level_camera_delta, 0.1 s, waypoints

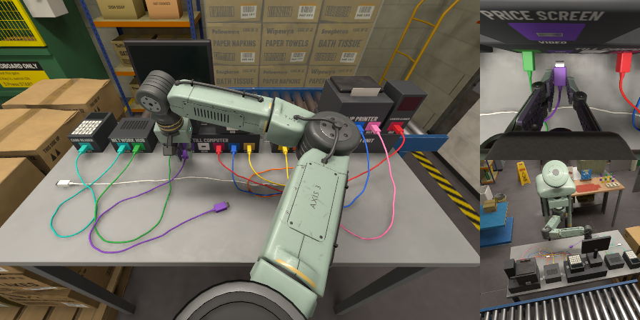R -177 446 476, 0 97 26, 100 0 0, 20. Base. Head 0 45. Camera 496, 0 71 71, 100 0 0

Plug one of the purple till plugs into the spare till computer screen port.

R500501511500500500480 B500500500 E501499
